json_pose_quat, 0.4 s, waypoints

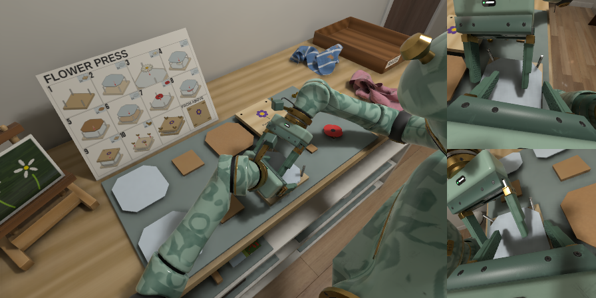R 474 -55 46, -4 77 -64, 99 -6 -13, 90. L 431 -49 45, 4 -77 -64, -99 6 -14, 90. Base. Camera 173 319 595, 55 -41 -73, -63 -78 -3
{"right": {"position": [0.474, -0.055, 0.046], "rotation": [0.330, -0.678, -0.602, -0.264], "gripper": 0.090}, "left": {"position": [0.431, -0.049, 0.045], "rotation": [0.263, 0.599, -0.679, 0.333], "gripper": 0.090}, "base": [0.000, 0.000, 0.000]}

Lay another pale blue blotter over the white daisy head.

{"right": {"position": [0.480, -0.055, 0.046], "rotation": [0.338, -0.675, -0.602, -0.261], "gripper": 0.089}, "left": {"position": [0.429, -0.048, 0.045], "rotation": [0.261, 0.601, -0.677, 0.334], "gripper": 0.089}}
